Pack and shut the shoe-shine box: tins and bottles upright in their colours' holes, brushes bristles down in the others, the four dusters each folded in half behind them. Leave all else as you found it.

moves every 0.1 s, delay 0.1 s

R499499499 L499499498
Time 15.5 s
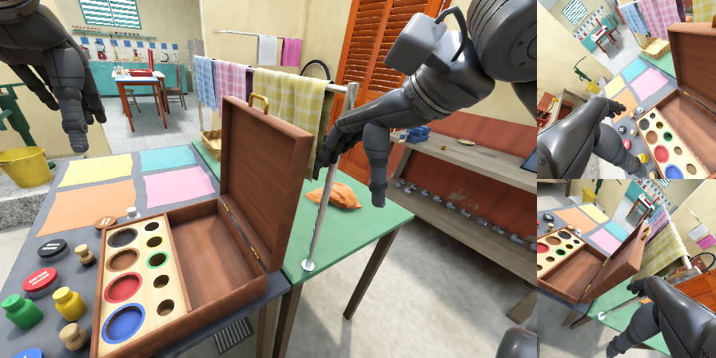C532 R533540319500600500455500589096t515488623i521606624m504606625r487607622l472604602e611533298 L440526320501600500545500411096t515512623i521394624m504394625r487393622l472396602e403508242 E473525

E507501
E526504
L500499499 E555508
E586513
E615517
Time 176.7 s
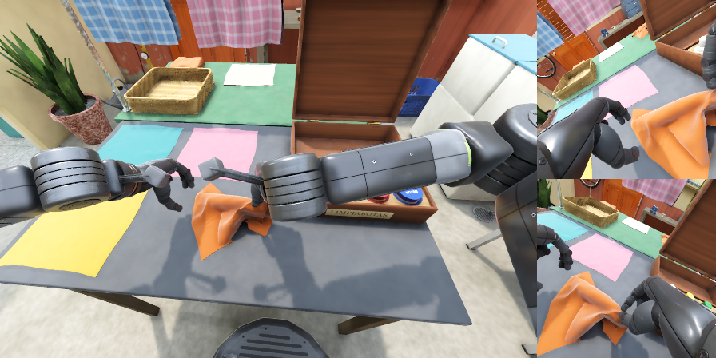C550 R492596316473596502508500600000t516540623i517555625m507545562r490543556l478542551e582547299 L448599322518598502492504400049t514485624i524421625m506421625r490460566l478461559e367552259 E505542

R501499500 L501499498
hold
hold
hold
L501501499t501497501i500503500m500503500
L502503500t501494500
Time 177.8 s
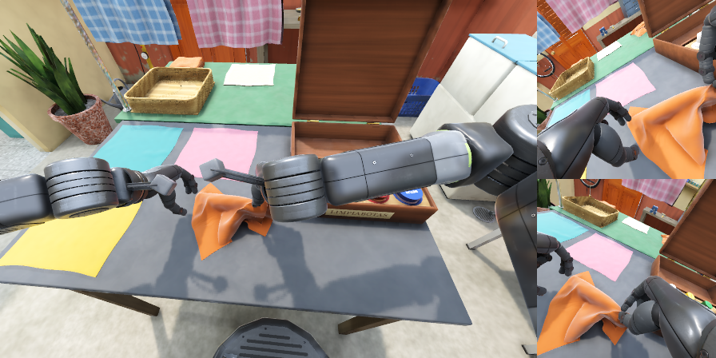C550 R492596316473596502508500600000t516540623i517555625m507545562r490543556l478542551e582547299 L450604321518598502492504400044t515483624i524423625m506424625r490460566l478461559e368554261 E505542

L509521500
L509521500500500501500
L507518499e505503511
L505514499500500501500e505502509
L504511499
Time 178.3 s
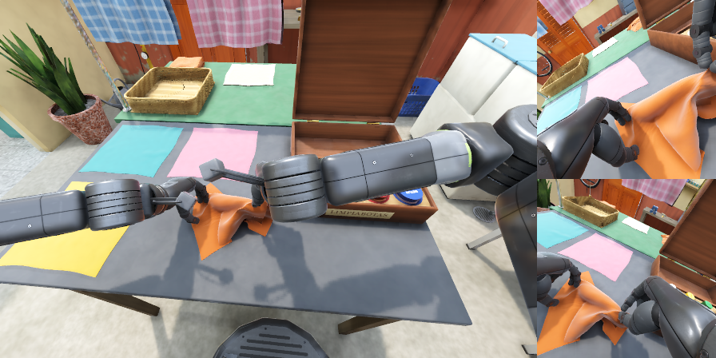C550 R492596316473596502508500600000t516540623i517555625m507545562r490543556l478542551e582547299 L454615321517599502492503400044t515483624i524423625m506424625r490460566l478461559e371557267 E505542

L503507499500500501500
L501505499
L501505499t501500501
Lt502499501
hold
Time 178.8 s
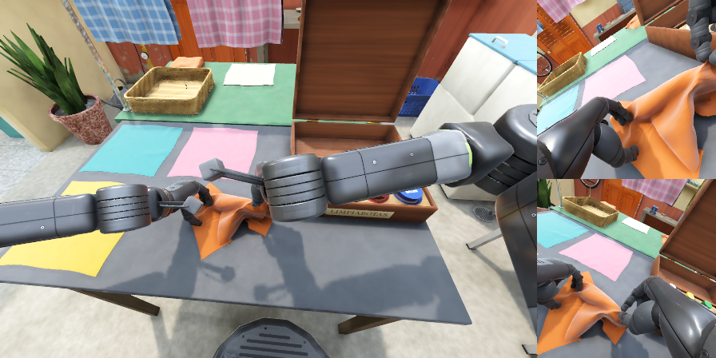C550 R492596316472596502508500600000t516540623i517555625m507545562r490543556l478542551e582547300 L455617322516599502492503400044t514483624i524423625m506424625r490460566l478461559e371558270 E505542

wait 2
Lt501495500i500505500m500505500
hold
Li500505500m500505500
Lt501500500i500505500m500506500
Li500505500m500506500
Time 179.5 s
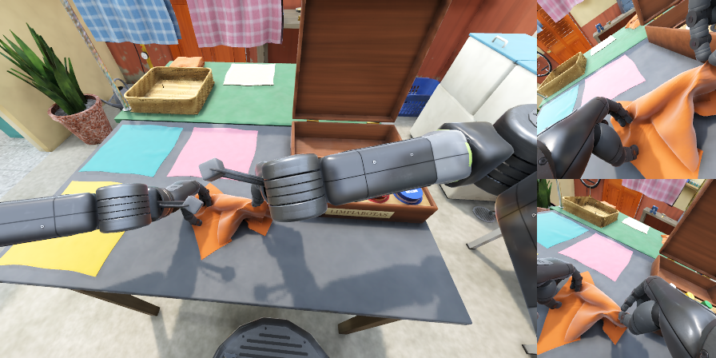C550 R492596316473596502508500600000t516540623i517555625m507545562r490543556l478542551e582547300 L455617322516599501492503400040t514482624i524428625m506426626r490460566l478461559e372558270 E505542

Li500506500
Li500506500m500506499
Li500506500m500507499
Li500506500
Li500506500m500506500
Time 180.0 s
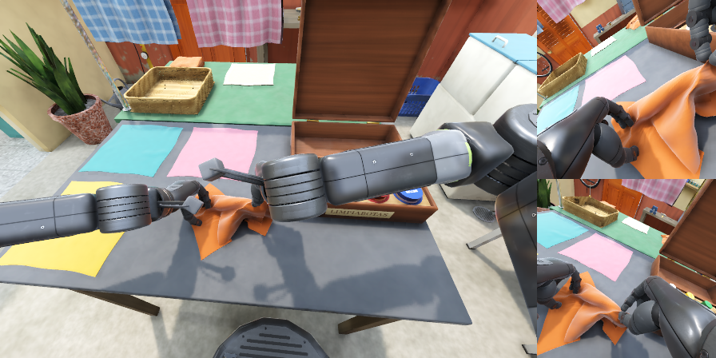C550 R492596316473596502508500600000t516540623i517555625m507545562r490543556l478542551e582547299 L455617322516599502492503400034t514484624i524437626m507432626r490460566l478461559e372558270 E505542

Li500506500m500505500
Li500506500m500506500
Lt501499500i500506499m500506499
Li500507499m500506499
Li500506499m499501499
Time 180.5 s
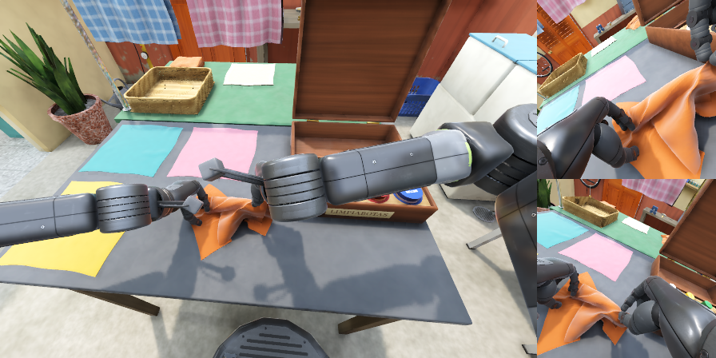C550 R492596316473596502508500600000t516540623i517555625m507545562r490543556l478542551e582547299 L455617322516599502492504400028t514484624i524446626m507436626r490460566l478461559e372558270 E505542

hold
Lt501493500i499501499m499503499
Lt502483498i498504498m500508498r500500498l501500499
Lt503474494i497508496m500512495r500500497l501500497
Lt504471493i497510496m499512495
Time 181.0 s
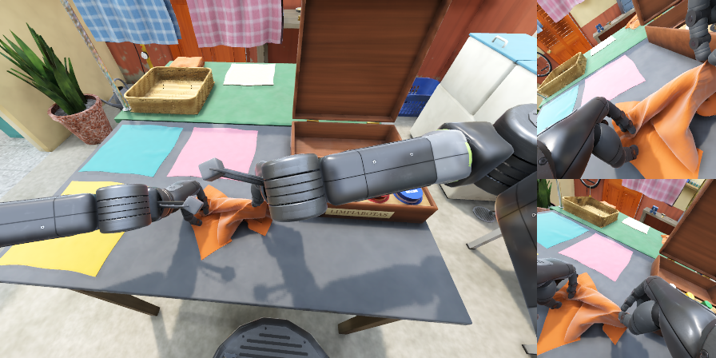C550 R492595316473596502508500600000t516540623i517555625m507545562r490543556l478542551e582547300 L455617322516599501492503400020t513482624i523452624m506440625r490460566l479461559e372558270 E505542

Lt504473493m499508497r500500497l501500497
Li498507497m500505499r500500497
Lt503481494i497508496m500505499l500500498
Lt503479494i497508497m500506499r500500497l500500498
Li496507497l500500498
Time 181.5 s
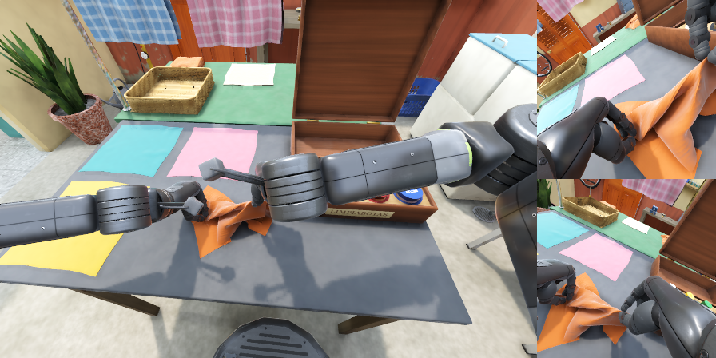C550 R492595316473596502508500600000t515540623i517555625m507545562r490543556l478542551e582547299 L455618321516599502492503400000t515469622i524457623m506452621r490460561l479460555e372558270 E505542

Lt503478493i497508496m500505498r500499497l500499498
Lt503478493i500510495m499506498l500499498
Lt503478492
Lt502477492i495509496m499507497r499499499l500499499
hold
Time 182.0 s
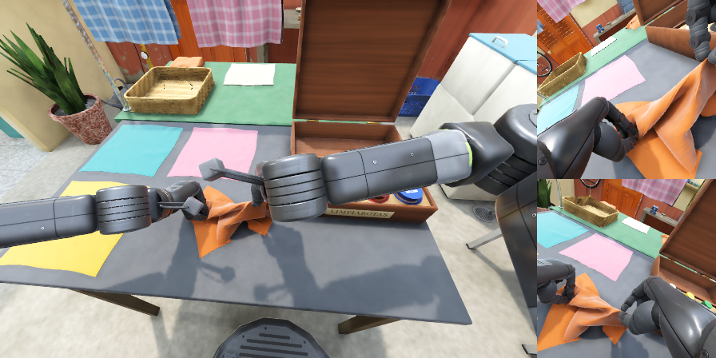C550 R492595316473596502508500600000t515540623i517555625m507545562r490543556l478542551e582547299 L455618322516599502492503400000t515468623i523455624m505453622r490459557l479459552e372558270 E505542

Lr500499499
Lr500499499
R501499500 L500502500
R502498500 L500500500r500499499
R503496501500500501500 L500496500
R504495501 L500491500500500499500
R505493501 L500484500m501506497
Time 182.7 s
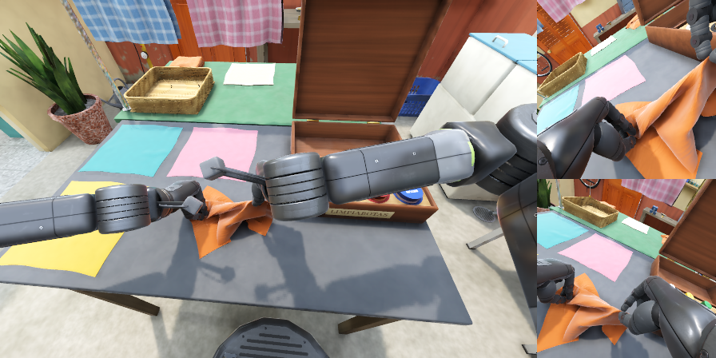C550 R492595316472596502508500600000t516540623i517555625m507545562r490543556l478542551e583547299 L455617321516599502492503400000t515467623i523455624m504454622r490457556l478459551e371558269 E505542

R506491501500500501500 L500479500500500499500i496511495
R506489502 L500476500500500498500t502478492m500507497
R505487502 L500473501
R505485503 L500470502500500498500
R505484504e505489497 L500467503499500498500t502477491
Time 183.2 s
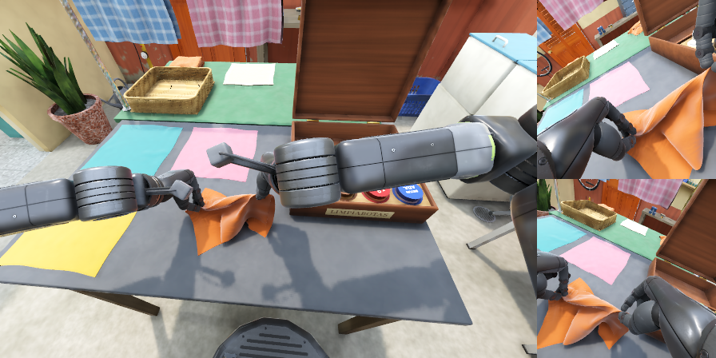C550 R495590317471596502508501600000t516540623i517555625m507545562r490543556l478542551e586545297 L455606322519598502492503400000t516467623i524454624m507454623r490457556l478459551e370554267 E505542

R505482505e505489497 L500467503499500498500m498508496
R504481504e504490497 L500467503499500498500
R503482504e503492498 L501468503499500498500
R503484503e502492498 L501469502499500498500
R503487503e502493498 L501473502
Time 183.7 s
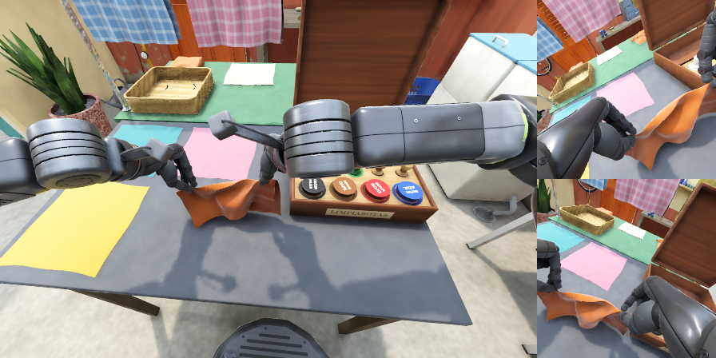C550 R496581320471596502508501600000t515540623i517555625m507545562r490543556l478542551e588539296 L454589324523597500492502400000t516466623i524454624m504456622r490457556l478459551e370549266 E505542

R502487502501500501500 L501475502499500499500
R502490501 L501480501499500499500
R502492501 L501483501499500499500
R502494501 L501487500
R501495501 L501491500
